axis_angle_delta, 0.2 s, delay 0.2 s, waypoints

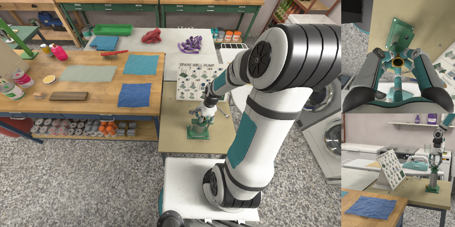R 446 5 210, -1 1 -100, 85 -52 -1, 26, tips 0 -20 147, 18 -6 146, 12 17 146, -14 18 147, -20 -7 146. Base. Camera 12 189 938, 54 2 -84, 3 -100 0

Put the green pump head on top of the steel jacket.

position: 0.0 0.0 -1.3; gripper: 1.2; thumb: 0.0 1.2 -0.6; index: -1.3 0.4 -0.7; middle: -1.0 -1.2 -0.8; ring: 1.1 -1.3 -0.9; little: 1.4 0.4 -0.8
base: 0.0 -0.1 0.0
